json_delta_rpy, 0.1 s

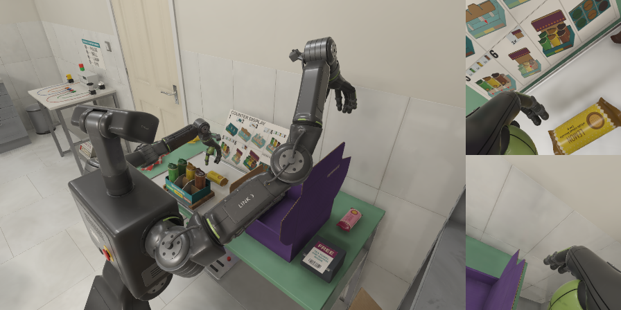R 602 -259 1381, 0 0 -100, 98 -19 0, 96, tips 15 -12 123, 21 106 124, 4 106 125, -13 107 122, -28 104 102. L 611 334 926, -32 -2 -95, -94 -5 32, 55, tips 15 -12 124, 24 -82 126, 7 -82 125, -10 -40 66, -21 -39 60. Base. Camera -162 -596 1732, 60 60 -54, 70 -72 -2

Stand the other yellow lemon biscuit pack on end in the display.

{"left": {"position": {"x": 0.1, "y": -0.1, "z": -4.3}, "rotation": {"roll": -0.2, "pitch": 0.6, "yaw": -0.6}}}
